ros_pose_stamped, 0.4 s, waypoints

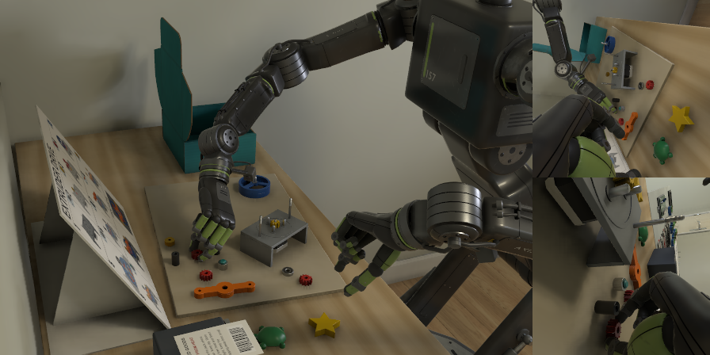R 603 22 825, 57 16 -81, -26 96 0, 9, tips 15 30 124, 15 64 125, 7 44 70, -10 40 62, -21 39 56. L 446 327 958, 53 -10 -84, 17 98 0, 25, tips 15 -19 124, 15 -74 125, 6 -44 75, -10 -40 66, -22 -39 60. Base. Camera 826 994 1529, -30 -83 -48, -95 32 5
right_pose: {position: {x: 0.6035, y: 0.0223, z: 0.8248}, orientation: {x: -0.126, y: 0.943, z: 0.042, w: 0.306}}
right_gripper: {position: 0.0089}
right_thumb: {thumb_x: 0.0152, thumb_y: 0.0302, thumb_z: 0.1240}
right_index: {index_x: 0.0151, index_y: 0.0640, index_z: 0.1253}
right_middle: {middle_x: 0.0067, middle_y: 0.0442, middle_z: 0.0699}
right_ring: {ring_x: -0.0097, ring_y: 0.0399, ring_z: 0.0618}
right_little: {little_x: -0.0206, little_y: 0.0392, little_z: 0.0557}
left_pose: {position: {x: 0.4463, y: 0.3265, z: 0.9584}, orientation: {x: 0.083, y: 0.956, z: -0.026, w: 0.279}}
left_gripper: {position: 0.0250}
left_thumb: {thumb_x: 0.0148, thumb_y: -0.0190, thumb_z: 0.1245}
left_index: {index_x: 0.0153, index_y: -0.0745, index_z: 0.1253}
left_middle: {middle_x: 0.0062, middle_y: -0.0436, middle_z: 0.0746}
left_ring: {ring_x: -0.0100, ring_y: -0.0401, ring_z: 0.0664}
left_little: {little_x: -0.0216, little_y: -0.0393, little_z: 0.0601}
base: {forward: 0.0000, left: 0.0000, turn_left: 0.000}

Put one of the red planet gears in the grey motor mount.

right_pose: {position: {x: 0.5940, y: 0.0255, z: 0.8748}, orientation: {x: -0.123, y: 0.943, z: 0.041, w: 0.306}}
right_gripper: {position: 0.0000}
right_thumb: {thumb_x: 0.0157, thumb_y: 0.0380, thumb_z: 0.1219}
right_index: {index_x: 0.0159, index_y: 0.0556, index_z: 0.1229}
right_middle: {middle_x: 0.0068, middle_y: 0.0442, middle_z: 0.0650}
right_ring: {ring_x: -0.0096, ring_y: 0.0408, ring_z: 0.0573}
right_little: {little_x: -0.0210, little_y: 0.0403, little_z: 0.0525}
left_pose: {position: {x: 0.4468, y: 0.3268, z: 0.9578}, orientation: {x: 0.079, y: 0.956, z: -0.025, w: 0.281}}
left_gripper: {position: 0.0246}
left_thumb: {thumb_x: 0.0152, thumb_y: -0.0188, thumb_z: 0.1241}
left_index: {index_x: 0.0156, index_y: -0.0739, index_z: 0.1249}
left_middle: {middle_x: 0.0061, middle_y: -0.0436, middle_z: 0.0747}
left_ring: {ring_x: -0.0101, ring_y: -0.0401, ring_z: 0.0662}
left_little: {little_x: -0.0216, little_y: -0.0395, little_z: 0.0599}
base: {forward: 0.0000, left: -0.0003, turn_left: 0.000}
